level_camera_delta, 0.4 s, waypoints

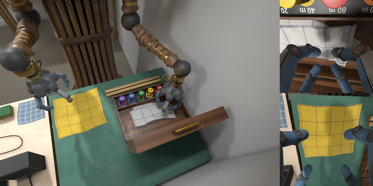R -349 722 368, 14 99 4, 91 -11 -40, 111, tips 0 -66 179, 65 0 179, 0 66 179, -65 0 179. L 234 839 387, -8 96 -26, 41 27 87, 40, tips 0 30 179, 30 0 179, 0 -30 179, -30 0 179. Camera 922, 8 87 49, 100 -9 0

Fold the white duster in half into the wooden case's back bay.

R482500501501500501501t500499500i501500500m500501500r499500500 L500500500500500500501t500500500i500500500m500500500r500500500
